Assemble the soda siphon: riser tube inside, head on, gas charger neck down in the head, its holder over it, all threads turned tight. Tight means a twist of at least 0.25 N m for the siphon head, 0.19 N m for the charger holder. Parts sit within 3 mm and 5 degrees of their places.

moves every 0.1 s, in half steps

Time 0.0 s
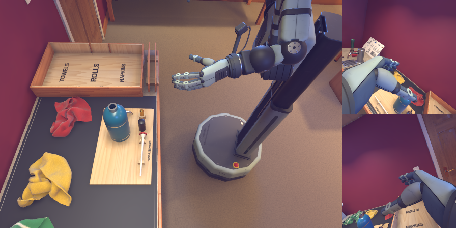C556 R515619485456517412413467537081t513490603i518589604m503590605r489590602e607587547 L515604357417530547549500587081t513510603i518411604m503411605r489410602e586557404

R502498500 L502500498
R502494500 L502494498
R502480498e498482500 L502480500e498482502
R502462498e498464500 L504462500e498464500
R504448498e500452498 L504450500e498454502
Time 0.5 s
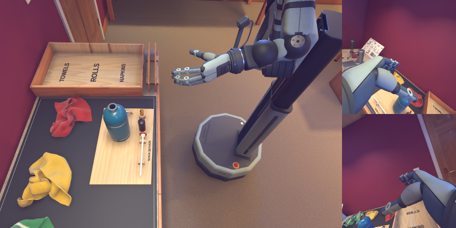C556 R515614485456517412413468537081t513490603i518589604m503590605r489590602e608583547 L515598357417530547549500587081t513510603i518411604m503411605r489410602e586554405

R504446500e504450498 L504448498e500458506
R504450500e502454498 L502450498e500458506
R502456500e498458500 L502456498e498458502
R502468498e492466502 L502468500e494458494
R500482498e490480503 L502482500e492470493
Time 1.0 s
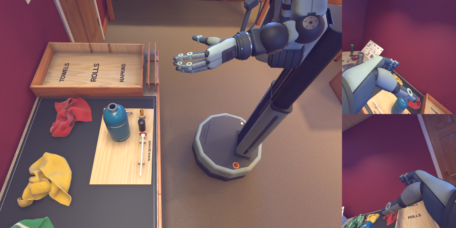C556 R515603485456517412413468537081t513490603i518589604m503590605r489590602e608572547 L515587357417530547549500587081t513510603i518411604m503411605r489410602e586542405

Re494494500
R502500500
hold
hold
hold
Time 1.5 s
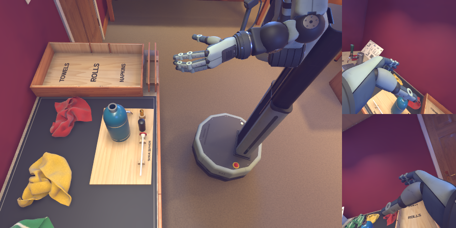C556 R515603485456517412413468537081t513490603i518589604m503590605r489590602e607571547 L515587357417530547549500587081t513510603i518411604m503411605r489410602e586541405

B503501505
L502500498 B507503516
B513506528
B519509540
B525512551
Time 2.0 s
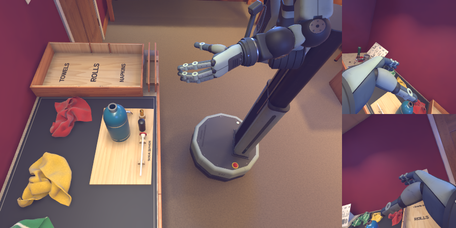C556 R505603473464516408410467529081t513490603i518589604m503590605r489590602e594571544 L517587346413530539541500591081t513510603i518411604m503411605r489410602e582541400

B528514560
B531516567
B534518574
B537519578
B537519580
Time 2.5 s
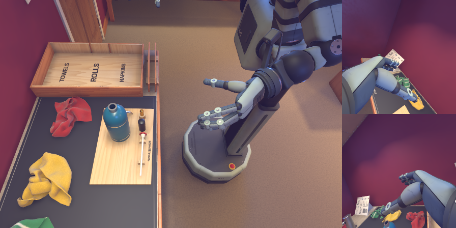C556 R482603439486517402406468508081t513490603i518589604m503590605r489590602e550571527 L523587317406530518519500598081t513510603i518411604m503411605r489410602e575541384

B537519580
B536519577
B534518574
B531516568
B528514560
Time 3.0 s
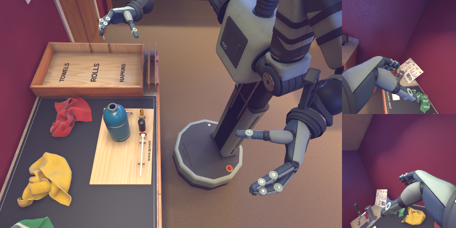C556 R466603387516517403408468479081t513490603i518589604m503590605r489590602e508571495 L541587283405530490489500599081t513510603i518411604m503411605r489410602e571541365

B524512551
B519509541
B513506528
B508503516
hold
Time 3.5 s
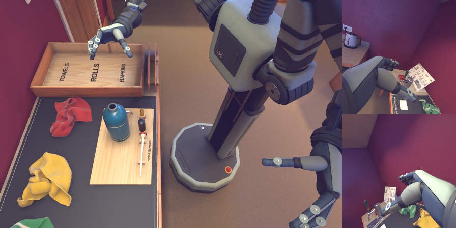C556 R464603367527517405411468469081t513490603i518589604m503590605r489590602e491571476 L550588272407530479478500598081t513510603i518411604m503411605r489410602e571541356

hold
hold
hold
hold
hold
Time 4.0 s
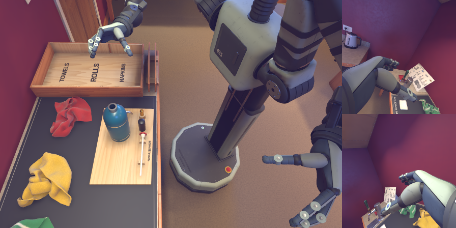C556 R464603368527517405411468469081t513490603i518589604m503590605r489590602e491571476 L550587273407530479478500598081t513510603i518411604m503411605r489410602e571541356

hold
hold
hold
hold
hold
Li499500500m500504500r500501500
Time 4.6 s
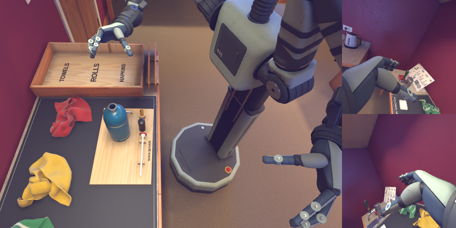C556 R464603368527517405411467469081t513490603i518589604m503590605r489590602e491571476 L550587273407530479478500598081t513510603i518411604m503411605r489410602e571541356

Li498500500m500524497r500515501
Li496500500m501545480r500540492
Li496500500m501545466r502553468
Lm501527462r502538454
Lm500509476
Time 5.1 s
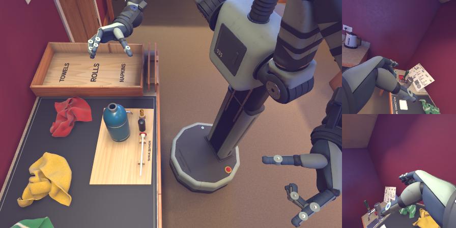C556 R464603368527517405411468469081t513490603i518589604m503590605r489590602e491571476 L550587273407530479478500598063t513510603i514411604m504459580r490460583e571541356

Lm501502490
Lm501501497r500500495
hold
Rr500499500 Lm500500499
Ri501500500r500485501
Ri502500500m501500500r501459492
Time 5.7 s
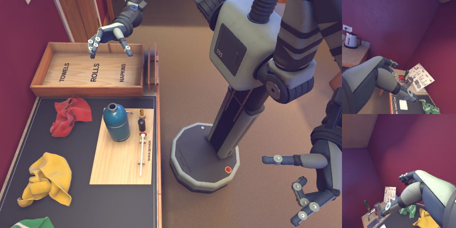C556 R464603368527517405411468469081t513490603i518589604m503590605r489586603e491571476 L550587273407530479478500598060t513511603i513412604m505464562r491466556e571541356

Rm502500500r502447467
Rr502463457
Rr502485466
hold
Rr500499494
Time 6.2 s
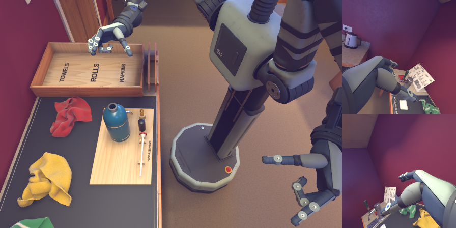C556 R464603368527517405411468469081t513489603i520589604m505590605r492534560e491571476 L550587273407530479478500598060t513511603i513412604m505464562r491466556e571541356

Rr500500496
L502502500
L498506500500502496500
L492516498502504492500
L486524497501506488500e494502492
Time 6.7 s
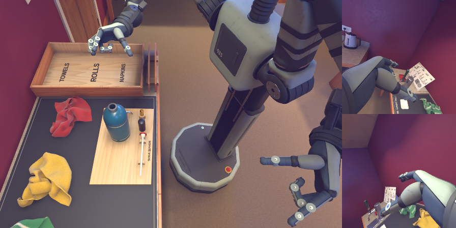C556 R465603368527517405411467469081t513489603i520589604m505590605r492534556e491571476 L549589273407532481479500598060t513511603i513412604m505464562r491466556e570541355

L480534495501508484500e495502490
L474542496501510480500e491504489
L470552498503512476500e485504485
L464560498502514472500e483506481
L458566501500518470500e483506479
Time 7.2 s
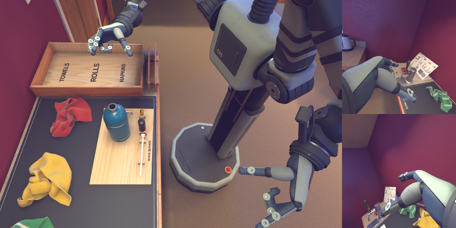C556 R464603368527517405411467469081t513489603i520589604m505590605r492534556e491571476 L543600272413548489488501599060t513511603i513412604m505464562r491466556e568542351

L454572505498522468500e483508477
L451578511498524466500e480510475
L449584515498528464500e478510475
L445586521496530462500e476512473
L442586530494534462500e476514473
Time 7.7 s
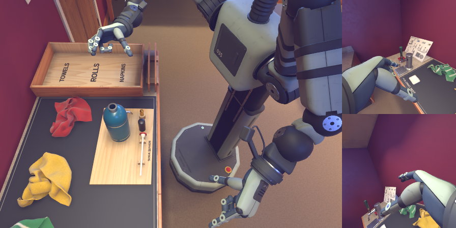C556 R464603368527517405411468469081t513489603i520589604m505590605r492534556e491571476 L529624275434575507514503599060t513511603i513412604m505464562r491466556e563544344

L438586536492538464500e476516473
L437586544490540467500e476518471
L435582550488542471500e476518473
L433574558486544473500e476518473
L432568566484546475500e478520475
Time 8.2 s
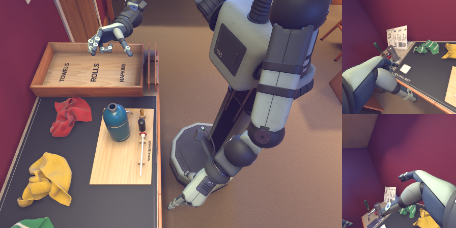C556 R464603368527517405411468469081t513489603i520589604m505590605r492534556e491571476 L512647287464592518550503587060t513511603i513412604m505463562r491466556e558549337

L430560572485546479500e478520475
L429552579485546485500e480522475
L429542584483546489500e480522475
L431532590484544493500e483520477
L434520594484542497500e483520477
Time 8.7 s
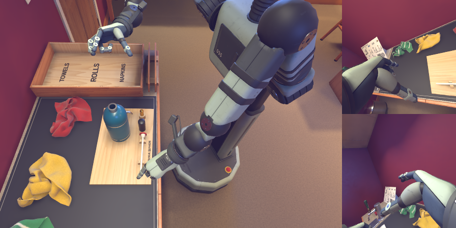C556 R464603368527517405411468469081t513489603i520589604m505590605r492534556e491571476 L496660306484597515579504561060t513511603i513412604m505463562r491466556e553554331

L440512596486540499500e485522477
L448502595486536501500e487520477
L454494593486532503500e489520477
L457484589488530505500e489520477
L463476582488526507500e491520479
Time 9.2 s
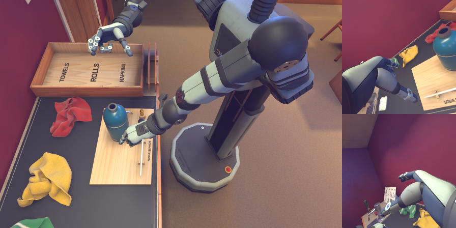C556 R464603368527517405411468469081t513489603i520589604m505590605r492534556e491571476 L480661332487599506596510528060t513511603i513412604m505463562r491466556e550558325

L469468576489524509500e491518481
L476466570491520511500e493518480
L488468565493516508500e495518480
L505476556494512506500e495520480
L519482549496510504500e497518480
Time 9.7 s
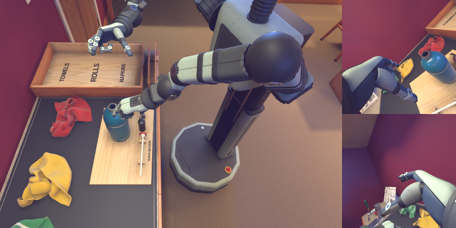C556 R464603368527517405411468469081t513489603i520589604m505590605r492534556e491571476 L474653350481598501598519510060t513511603i513412604m505463562r491466556e549563321

L529488540498508502500e497518478
L532492534498506500500e497518480
L530492526498504502500e497516482
L527492522498504502500e497514484
L523492517498504502500e497512486
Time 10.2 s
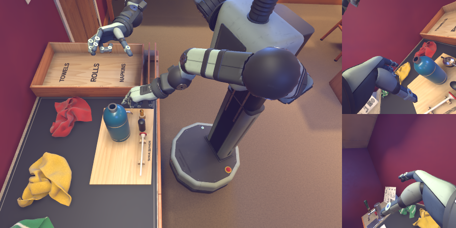C556 R464603368527517405411468469081t513489603i520589604m505590605r492534556e491571476 L480651358479598500598521504060t513511603i513412604m505463562r491466556e549566316

L519494511e499510490
L514496507500502502500e500508492
L510496503e500506494
hold
hold
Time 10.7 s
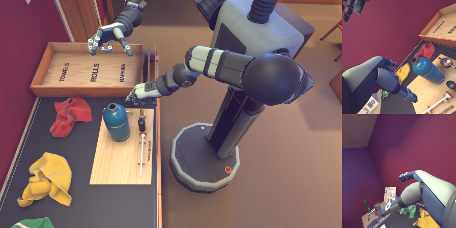C556 R464603368527517405411467469081t513489603i520589604m505590605r492534556e491571476 L484650360478597500597522502060t513511603i513412604m505463562r491466556e549568315

hold
L502498500
hold
L504496500
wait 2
R502502502i500499501 L504500500i500501500
R498518508508498504500t500504501i500494501m500496500 L504508502t500497501i500504501
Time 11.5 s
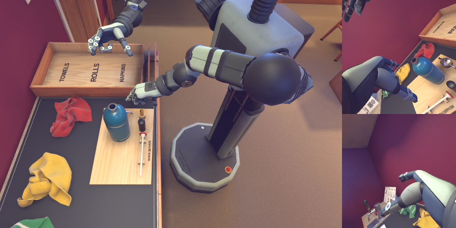C556 R464603368527517405411467469081t513489603i520589604m505590605r492534556e491571476 L484650360478597500597522502060t513511603i513413605m505463562r491466556e549567314

R493538516517496509500t500505501i500493501m500495500 L502518504t500493501i500507501
R488564529527494514500i500496500m500495500 L502530506t500490501i500507500
R482588539535490518500t500505500i500501499m500495500 L502540506t500489500i500507499
R479604545541488522500t500504500i501503498m500496500 L502552508t500489500
R477612548544488523500i501503498m500497500 L503562510t500490500i500505499
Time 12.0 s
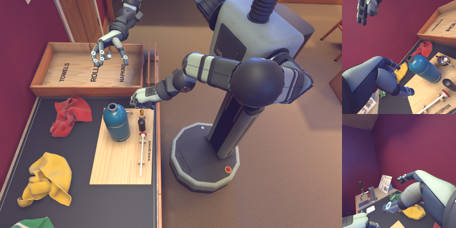C556 R460623377529544415418466455071t513497604i519579607m505582605r492534556e491572478 L484659362478597500597522502040t513497604i513426606m505463562r491466556e543572316

R477614546546488523500i501503498 L505570510t500495500i500503500
R477616546548488523500i500504498 L505572510498500502500t500496500i500504500e458558509
R479614545546488525500t500503501i500507498m500498500 L505574510t500491500i500510500m500500499r500500499
R479616545546488525500t500509501i500504499m500496500r500500498 L505576510t500501500i500501500m500500501r501500500
R479614545546488523500t500499500i500505498m501500500r499500500 L504576508t500497500i500504500m500500501
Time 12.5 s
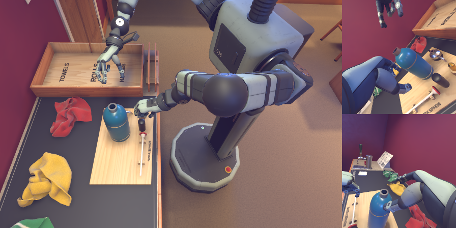C556 R453654390523579443431473433067t513501605i520581607m505579605r492534555e487574471 L484678364477597499597523502026t513488605i513435606m505463562r491466555e533586319

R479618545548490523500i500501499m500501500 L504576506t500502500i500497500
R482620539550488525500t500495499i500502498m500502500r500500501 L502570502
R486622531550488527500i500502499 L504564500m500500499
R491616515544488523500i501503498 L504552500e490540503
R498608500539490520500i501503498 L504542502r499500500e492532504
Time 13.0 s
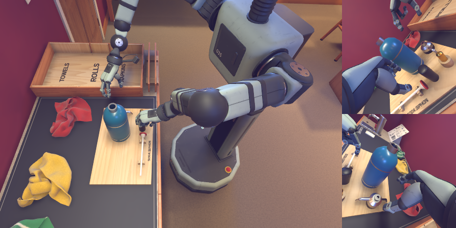C556 R448686401508598484443491418069t513498604i519579607m505580605r492534556e480581453 L484696365477597499597523502029t513489605i513432606m505463562r492466556e528600321

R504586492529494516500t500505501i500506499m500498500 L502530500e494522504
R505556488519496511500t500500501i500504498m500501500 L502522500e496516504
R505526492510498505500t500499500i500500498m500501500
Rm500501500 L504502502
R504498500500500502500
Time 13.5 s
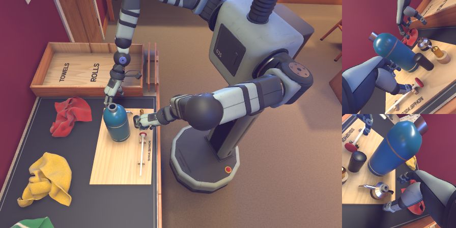C556 R448700400500600500447501415070t513498605i520580605m505581605r492534556e478588441 L484701365477597499597523502029t513490605i513432606m505463562r491466556e527604322

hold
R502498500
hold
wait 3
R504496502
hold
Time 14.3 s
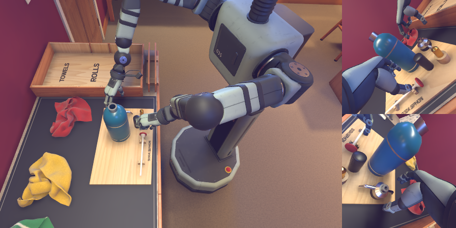C556 R448700400500600500447500415070t513498604i520580605m505581605r492534556e478588441 L484701365477597499597523502029t513490605i513432606m505463562r491466556e527604322

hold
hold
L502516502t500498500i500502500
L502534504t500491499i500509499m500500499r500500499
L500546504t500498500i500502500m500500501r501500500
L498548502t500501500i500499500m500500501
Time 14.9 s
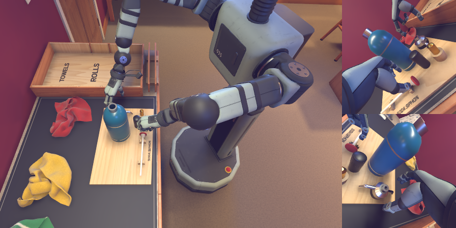C556 R448700400500600500447500415070t513498604i520580605m505581605r492534556e479588441 L484707366477597499597523502022t513484604i513437605m505464562r491466555e525608324

L496546500
L494540500
L494538500
L496532500r499500500
L498518498
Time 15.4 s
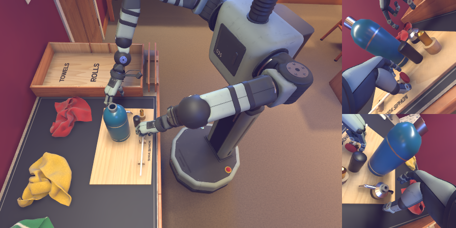C556 R448700400500600500447500415070t513498604i520580605m505581605r492534556e479588441 L482718366477597499597523502026t513488604i513434605m505463563r492466555e523615329

hold
hold
hold
L502498500500502500500t500496500i500503500
Lt500495500i500505500
Lt500495500
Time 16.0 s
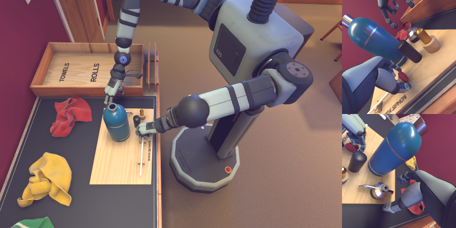C556 R448700400500600500447500415070t513498604i520580605m505581605r492534556e479588441 L482719366477597499597523501024t513486605i513435605m505463563r491466555e523616330

Lt500496500i500505500
Lt500496500i500505500
Lt500496500i500505500
Lt500496499i500504499m500500499
Lt501489497i501511497m500500498r500499498
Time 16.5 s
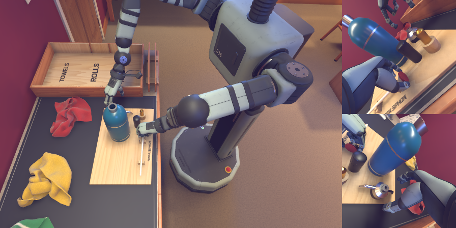C556 R448700400500600500447500415070t513498604i520580605m505581605r492534556e479588441 L482719366477597499597523501018t513482605i513440606m505464563r491466555e523616330

L502498500500498500500t501483495i502517494m500500497r500500497
Lt501482495i502517495m500500497
Lt501482495i502518495m500500497r500500498
Lm500500497r500500498
L504496500r500500498
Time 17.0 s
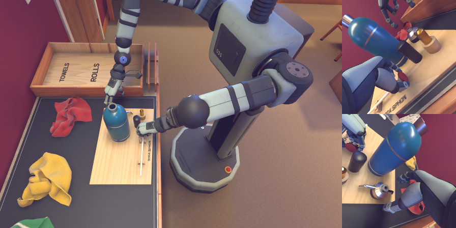C556 R448700400500600500447500415070t513498604i520580605m505581605r492534556e479588441 L482719366477597499597523502015t512480604i512442605m505463558r491466552e523616329

L508480500m500500497r500500498
L512460499502502500500
L514436499510506497500m500500498r500499498e514444467
L514420497519512491500m500500498r500499498e527424450
L509412491539526484500e549416425
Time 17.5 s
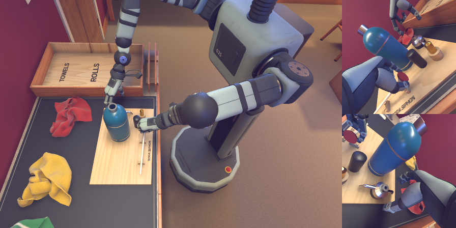C556 R448700400500600500447500415070t513498604i520580605m505581605r492534556e478588441 L484706366480598507598520499015t512480604i512441605m505463555r491465549e526605323

L503410490559538476500e567432412
L499402490569544476500m500499499r500499499e573458411
L500404492571546474500
L498406492573548474500
L496404494575548473500
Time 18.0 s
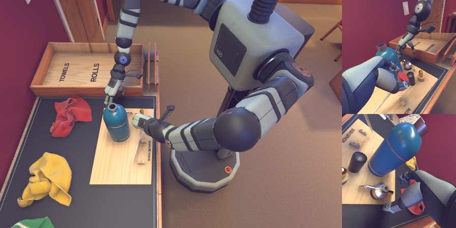C556 R448700400500600500447500415070t513498604i520580605m505581605r492534556e478588441 L485682366514578561595507470016t512480604i512441605m505462553r491464547e541595304

L496406494573542474500
L496410494567530476500
L496402492555492485500
L496390492542450491500
L496380498536426496500
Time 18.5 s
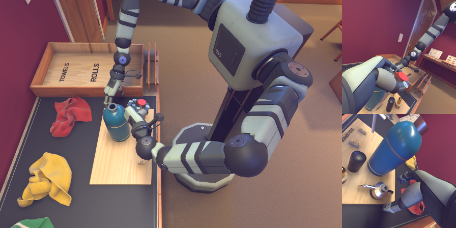C556 R447700400500600500447500415070t513498604i520580605m505581605r492534556e478588441 L483658365530536589593511464016t512480604i512441605m505462553r491464547e551605294

L494380502534420496500
L488378505534418496500
L482382505534420494500
L470396508530426494500
L454414509526436496500e463474522
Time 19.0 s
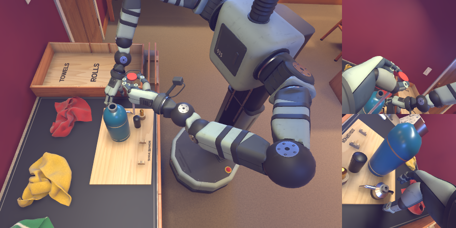C556 R448700400500600500447500415070t513498604i520580605m505581605r492534556e478588441 L476623366457506590590505543016t512480604i512441605m505462553r491464547e563597288

L433446512516458499500
L415480511508482500500
L420498509
L444504505
L472502502
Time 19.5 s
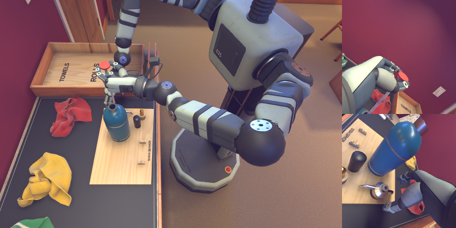C556 R448700400500600500447500415070t513498604i520580605m505581605r492534556e479588441 L457617368441500581581500559016t512480604i512441605m505462553r491464547e550593297

hold
hold
hold
hold
L500500500
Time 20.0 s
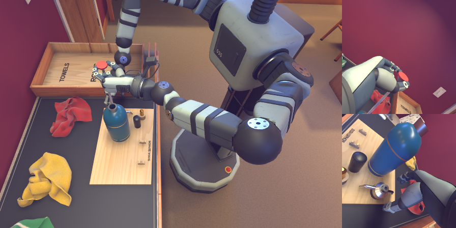C556 R448700400500600500447500415070t513498604i520580605m505581605r492534556e479588441 L456617368441500581581500559016t512480604i512441605m505462553r491464547e549593298

hold
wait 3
L504498502
L504500502
hold
hold
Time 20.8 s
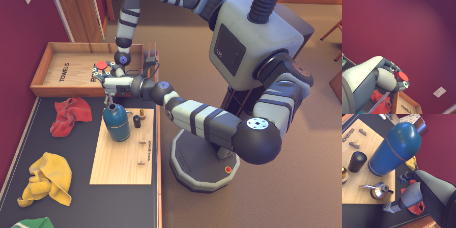C556 R448700400500600500447500415070t513498604i520580605m505581605r492534556e479588441 L456617368441500581581500559016t512480604i512441605m505462553r491464547e549594298

hold
L498516504
L494534506498500498500
L494550506
L498558504
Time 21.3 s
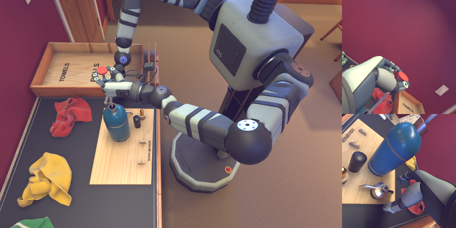C556 R448700400500600500447500415070t513498604i520580605m505581605r492534556e479588441 L455625369441501581581500559016t512480604i512441605m505462553r491464547e546597299

L502572500
L504582500
L504600500
L502616500e477594519
L502616500
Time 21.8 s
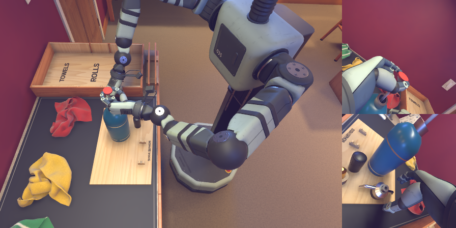C556 R448700400500600500447500415070t513498604i520580605m505581605r492534556e479588441 L455651369441501581581500559016t512480604i512441605m505462553r491464547e541615302

L504606502
L504580502
L504556502
L502536500
L502526500
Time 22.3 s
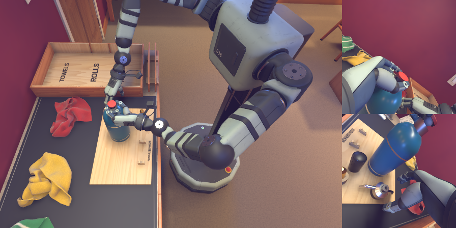C556 R448700400500600500447500415070t513498604i520580605m505581605r492534556e479588441 L455668369441501581581500559016t512480604i512441605m505462553r491464547e539629307

L502520500
L502518500
hold
hold
Lt499483496
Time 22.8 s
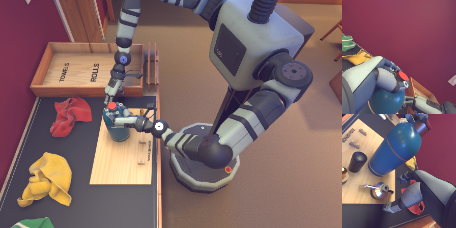C556 R448700400500600500447500415070t513498604i520580605m505581605r492534556e479588441 L455670369441500581581500559016t513480604i513441605m505462553r491464547e538632308

hold
L502498500500500500500
hold
L502500500
hold
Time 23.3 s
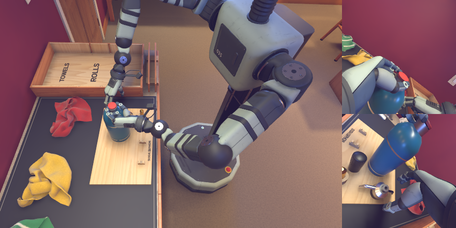C556 R448700400500600500447500415070t513498604i520580605m505581605r492534556e479588441 L455670369441500581581500559016t512481604i512442605m505462553r491464547e538632308

L502498500
hold
hold
hold
Li503517495
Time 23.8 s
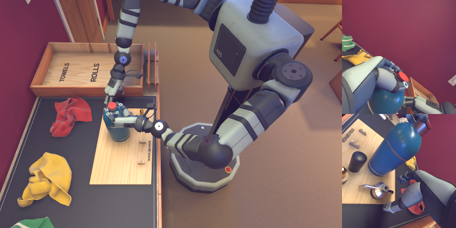C556 R448700400500600500447500415070t513498604i520580605m505581605r492534556e479588441 L455670369441500581581500559016t512481604i512442605m505462553r491464547e538632308

L504504502t500492498i501508498
L504508502500498500500t500501500i499500500
Li500499500
L504504500498502498500
L513500487t499500500i500501500
